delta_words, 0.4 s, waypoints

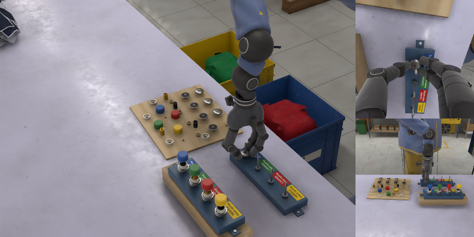R 147 1172 1308, 1 100 0, 87 -1 49, 20, tips 0 -22 176, 15 21 178, -15 20 178. Base. Camera 2124, -3 62 78, 100 4 0

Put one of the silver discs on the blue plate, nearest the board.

R down 5 tipaway 0 open 6t500496500i500504500m500504500 B500500500
